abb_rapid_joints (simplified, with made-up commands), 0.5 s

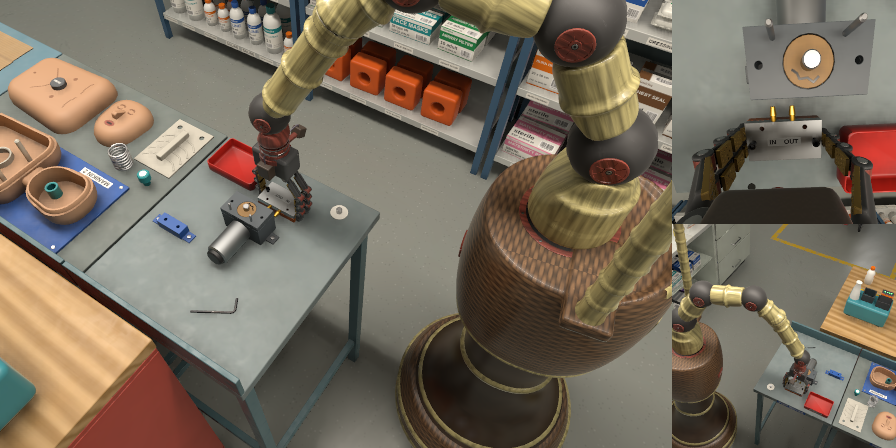R joints -4 31 40 77 0 31 -75, 626 42 16, 0 0 -100, 98 -18 0, 103. Torso joints 290. Base. Camera 198 716 1017, 23 -54 -81, -92 -39 -1
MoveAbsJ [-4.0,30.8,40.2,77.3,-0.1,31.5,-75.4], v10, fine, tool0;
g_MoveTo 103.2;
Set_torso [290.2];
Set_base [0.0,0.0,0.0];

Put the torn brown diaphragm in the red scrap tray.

MoveAbsJ [-4.1,30.8,40.4,77.4,-0.3,31.2,-75.2], v10, fine, tool0;
g_MoveTo 119.3;
Set_base [-0.1,0.0,0.0];
